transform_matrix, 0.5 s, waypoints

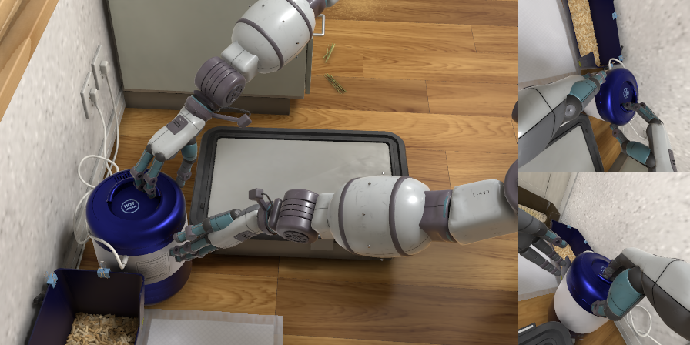R 834 -595 249, 28 -1 -96, 96 -4 29, 54, tips 26 22 153, 29 95 155, 6 97 155. L 811 -493 265, -12 -99 -12, -71 0 70, 35, tips 72 -128 91, 37 -177 120, 6 -190 126. Camera 1369 351 1396, -45 -53 -72, -76 65 -1
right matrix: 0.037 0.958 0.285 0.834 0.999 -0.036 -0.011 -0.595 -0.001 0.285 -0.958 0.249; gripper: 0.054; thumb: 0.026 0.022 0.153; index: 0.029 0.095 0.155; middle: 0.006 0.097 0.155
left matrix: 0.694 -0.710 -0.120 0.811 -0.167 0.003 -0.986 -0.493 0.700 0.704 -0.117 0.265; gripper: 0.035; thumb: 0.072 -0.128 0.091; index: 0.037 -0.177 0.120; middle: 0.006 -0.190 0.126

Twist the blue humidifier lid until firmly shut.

right matrix: 0.068 0.961 0.268 0.833 0.998 -0.067 -0.012 -0.594 0.006 0.268 -0.963 0.240; gripper: 0.039; thumb: 0.025 0.065 0.140; index: 0.029 0.063 0.147; middle: 0.006 0.080 0.151
left matrix: 0.695 -0.709 -0.119 0.812 -0.166 0.003 -0.986 -0.499 0.700 0.705 -0.115 0.268; gripper: 0.034; index: 0.038 -0.176 0.120; middle: 0.006 -0.189 0.127
